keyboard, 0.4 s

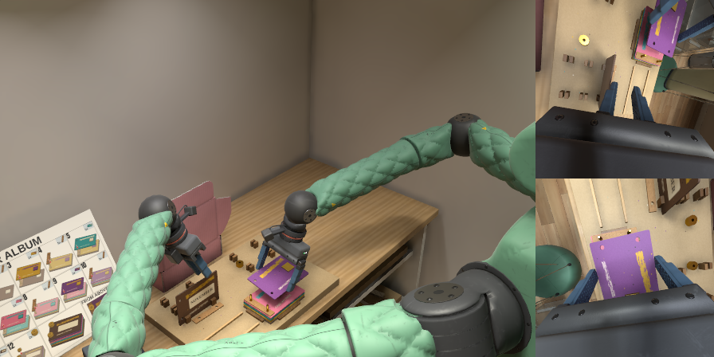R 1 1010 1214, -33 93 -16, -73 -15 66, 99. L -184 952 1168, 43 90 7, 70 -29 -65, 26. Camera 1942, -1 51 86, 100 2 0

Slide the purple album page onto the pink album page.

R> f15 s5 k5 l6 x10 L> a40 f18 s27 i9 j10
